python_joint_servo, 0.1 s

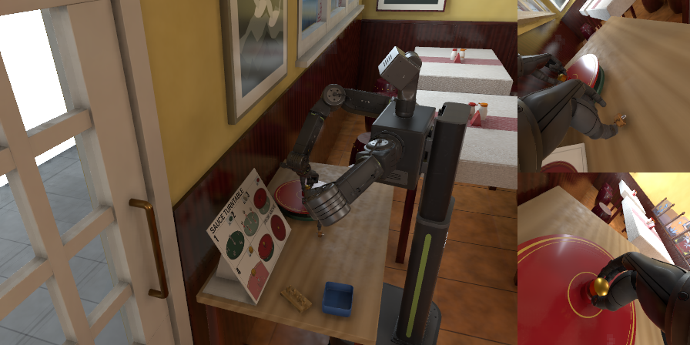R joints 107 -17 -136 85 -60 81 0, 408 7 91, 0 -1 -100, -14 -99 1, 27, tips 11 18 104, 20 58 105, 5 58 105, -8 34 55, -18 33 50. L joints 82 83 -124 140 68 -30 -21, 269 193 63, 0 0 -100, -23 97 0, 24, tips 12 -14 105, 13 -65 105, 5 -37 62, -8 -34 56, -18 -33 50. Torso joints 683. Base. Camera -182 1426 994, 44 -76 -47, -87 -49 -3
right.servo_j([1.876, -0.294, -2.382, 1.486, -1.048, 1.409, -0.006])
right.gripper.move(0.027)
right.move_thumb(0.011, 0.018, 0.104)
right.move_index(0.020, 0.058, 0.105)
right.move_middle(0.005, 0.058, 0.105)
right.move_ring(-0.008, 0.034, 0.055)
right.move_little(-0.018, 0.033, 0.050)
left.servo_j([1.426, 1.447, -2.162, 2.445, 1.193, -0.521, -0.370])
left.gripper.move(0.024)
left.move_thumb(0.012, -0.014, 0.105)
left.move_index(0.013, -0.065, 0.105)
left.move_middle(0.005, -0.037, 0.062)
left.move_ring(-0.008, -0.034, 0.056)
left.move_little(-0.018, -0.033, 0.050)
torso.move(0.683)
base.move(0.000, 0.000, 0.000)

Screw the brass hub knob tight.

right.servo_j([1.842, -0.261, -2.454, 1.306, -0.656, 1.410, 0.280])
right.gripper.move(0.010)
right.move_thumb(0.015, 0.035, 0.099)
right.move_index(0.019, 0.051, 0.103)
right.move_middle(0.005, 0.050, 0.102)
right.move_ring(-0.008, 0.034, 0.052)
right.move_little(-0.018, 0.033, 0.048)
left.servo_j([1.427, 1.446, -2.160, 2.447, 1.192, -0.523, -0.367])
left.move_little(-0.018, -0.033, 0.049)
